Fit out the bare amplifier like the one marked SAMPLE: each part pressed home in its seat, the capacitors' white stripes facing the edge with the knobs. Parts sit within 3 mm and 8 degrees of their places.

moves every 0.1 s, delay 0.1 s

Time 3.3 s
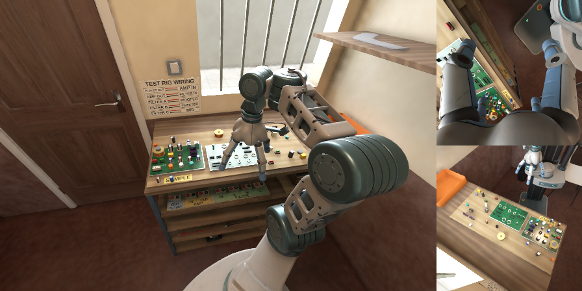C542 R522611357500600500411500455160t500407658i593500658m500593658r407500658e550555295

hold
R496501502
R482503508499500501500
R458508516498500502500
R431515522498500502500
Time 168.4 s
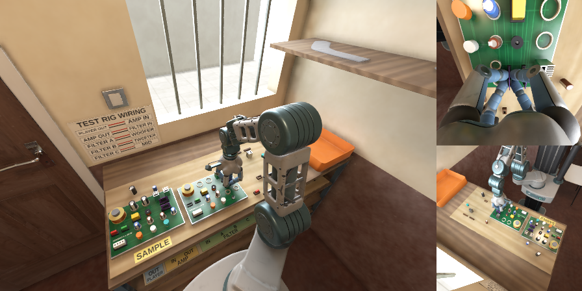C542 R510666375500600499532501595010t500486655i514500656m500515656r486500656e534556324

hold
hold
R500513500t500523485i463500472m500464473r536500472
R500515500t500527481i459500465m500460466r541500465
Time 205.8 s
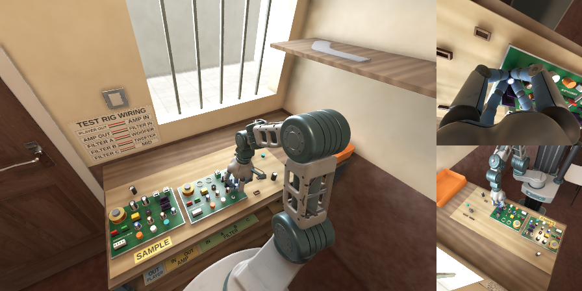C542 R519667370492600499401492492018t500484656i519500656m500521657r483500657e545557319

Rt500494501i503500500m500503500r494500500
Ri501500501m500500501r497500500
hold
R500497500
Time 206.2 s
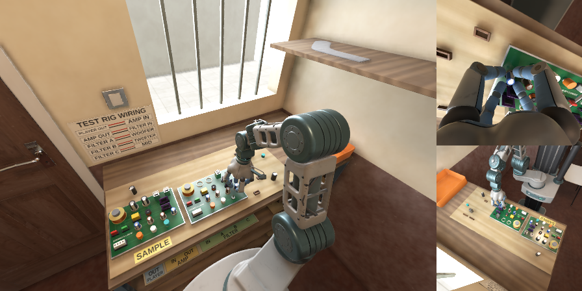C542 R519667370492600499401492492028t500477657i523500657m500524657r476500657e545557319

R500491500m500499500
R500486500
R500484500
R500488500
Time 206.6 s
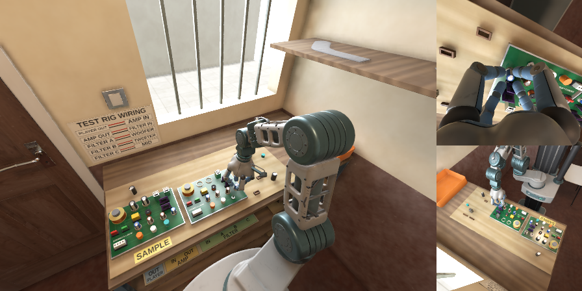C542 R520663370492600499401492492027t500477657i523500657m500523658r476500657e546557317

R500495500
hold
R500500500
hold
R500499500t500493501i507500500m500507500r494500501
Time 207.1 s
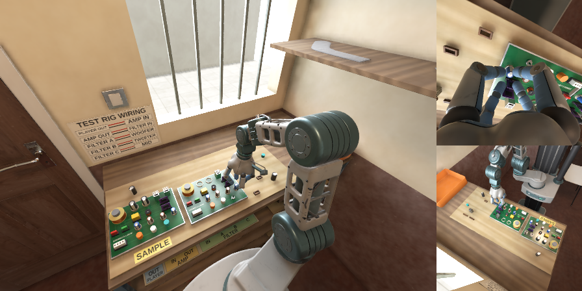C542 R520661370492600499401492492027t500477657i523500657m500523658r476500657e546556315

R501494503t500489501i511500500m500511500r489500501
R503490508500499500500t500490500m500510500
R509492522501496499500r494500500
R515498538501492498500
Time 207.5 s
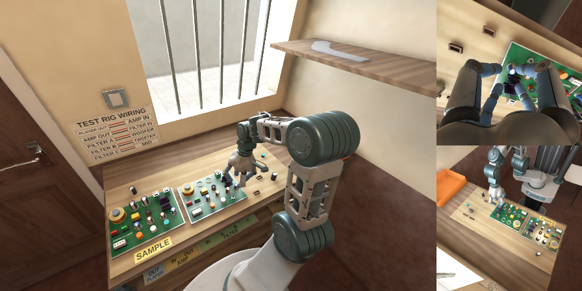C542 R521658373492600499401492490047t500467658i532500658m500533658r467500658e547556315

R520500553501490498500
R524501562501489498500
R526502565501488497500
R526504565501487497500
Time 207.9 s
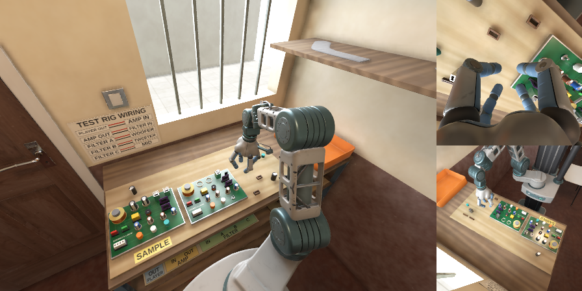C542 R531658399496600499404495473049t500466657i534500658m500534658r466500658e545563335

R525506564502488497500
R524508559502489497500e500534545
R518507546502492498500
R512505530502494498500
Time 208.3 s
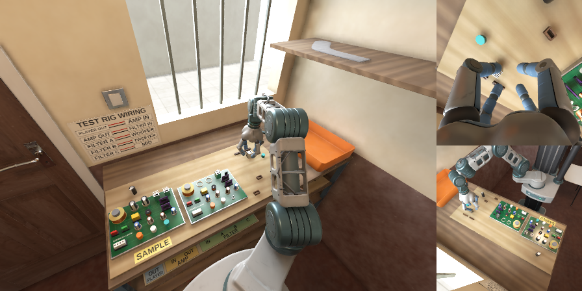C542 R540660421499600499409498459049t500466657i534500657m500534658r466500658e545573350

R505502515
hold
hold
R500499500500500500500
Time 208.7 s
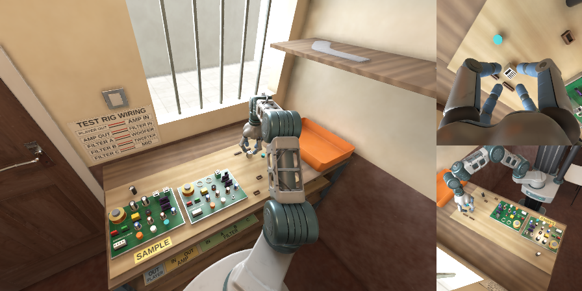C542 R543661427500600500410500456049t500466657i534500657m500534658r466500658e544578357

hold
R500500500
R500506499t500504500i495500500m500495500r506500500
R498517499
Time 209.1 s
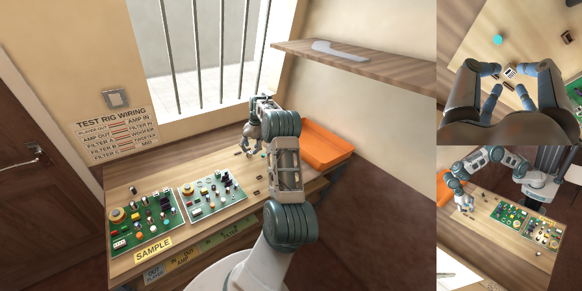C542 R543662427500600500410500456048t500466657i533500657m500533658r467500658e544579357

R497521499t500504500i495500500m500495500
R498516500t500504500i495500500m500495500r506500500
R500507500t500504500i495500500m500495500r506500500
Rt500504500i495500500m500495500r506500500
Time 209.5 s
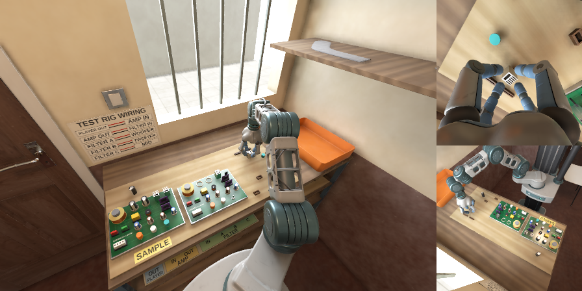C542 R542668426500600500410500456036t500472657i527500658m500527658r474500658e544580358

Rt500504500i495500500m500495500r506500500
Rt500504500i495500500m500495500r506500500
Rt500504500i495500500m500495500r506500500
Rt500504500i495500500m500495500r506500500
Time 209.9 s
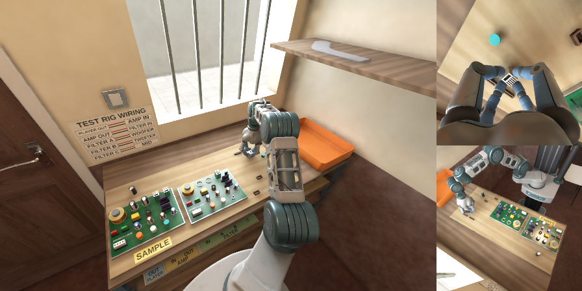C542 R542668426500600500410500456026t500477657i522500658m500522658r481500658e544580358

Rt500505500i495500500m500497500r501500500
Rt500505500i500500499m500500499
Rt500503498i492500496m500492496r509500495
Rt500507496i486500493m500485493r516500492
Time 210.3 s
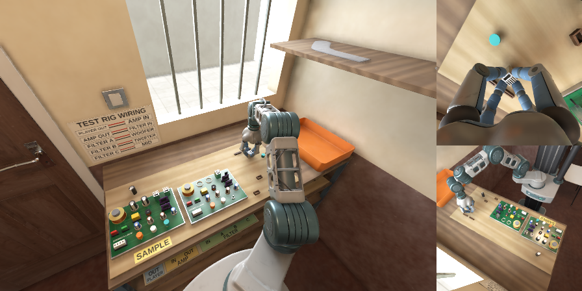C542 R542668426500600500410500456023t500480658i521500658m500521658r481500658e544580358

R499494500i485500493m500484493r516500492
R500483500r515500493
R497472496500504500500
R490465490500513500500
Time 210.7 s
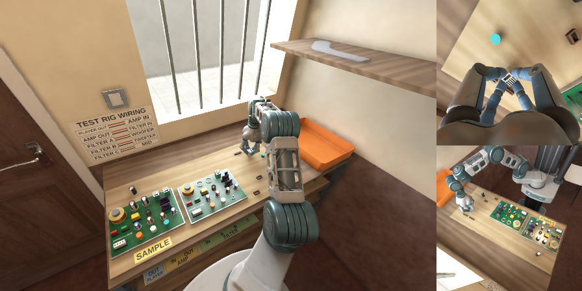C542 R542662426500600500409500458021t500480657i520500657m500520658r483500658e544578356

R479469480500527500500
R467483468500542500500t500508496i484500492m500484492r516500492
R459494460500552500500t500509495i483500491m500482491r518500490
R455499457499557500500t500510495i481501491m500480490r520501490
